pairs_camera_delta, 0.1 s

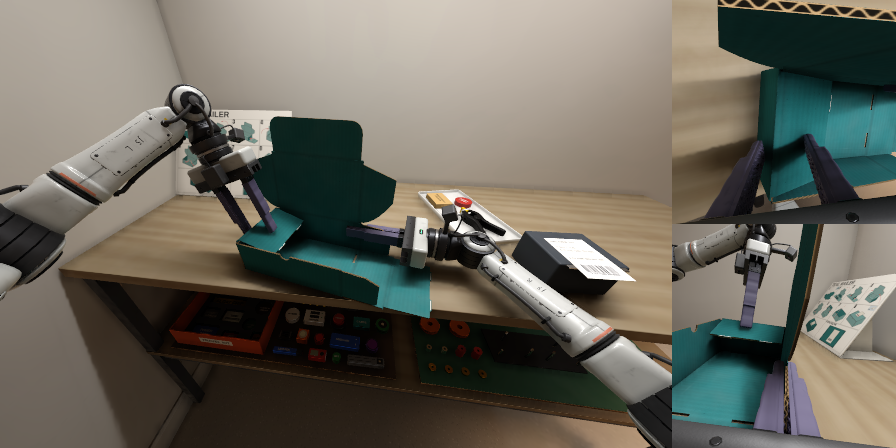R 39 14 534, -94 -15 30, 33 -52 79, 2. L -172 11 506, 34 83 43, 93 -24 -27, 49. Base. Head 10 34. Camera 365, 0 -83 -55

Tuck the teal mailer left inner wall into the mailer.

R: position x=+0 y=+1 z=+0 rotation rx=+0.1 ry=-0.1 rz=-0.5 grip=-2 | L: position x=+7 y=+2 z=+7 rotation rx=+3.8 ry=+6.3 rz=+7.2 grip=-5 | base forward=+0 left=+0 turn_left=+0.0
